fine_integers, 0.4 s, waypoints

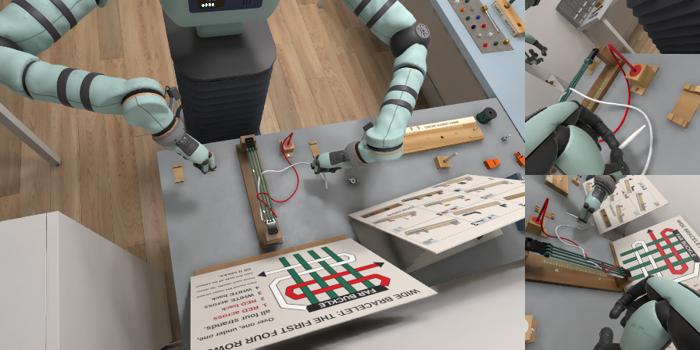R 480 -143 931, 0 0 -100, 71 70 0, 6, tips 14 26 91, 15 53 92, 6 36 62. L 525 180 844, 6 4 -100, 24 97 5, 0, tips 15 -31 91, 16 -43 92, 5 -37 54. Base. Camera 790 -153 1596, -35 21 -91, 25 96 12
47981,-14338,93067,12085,28981,13,601,1448,2592,9064,1481,5292,9199,563,3615,6244,52503,18047,84422,3689,30643,662,0,1489,-3116,9069,1612,-4283,9197,526,-3733,5438,0,0,0

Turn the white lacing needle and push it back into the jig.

47990,-14368,93030,12088,28986,27,579,1470,2499,9038,1482,5277,9201,562,3618,6256,57134,10999,89620,-661,27907,1455,0,1595,-4268,8414,1800,-3235,8537,525,-3779,5380,13,-11,0
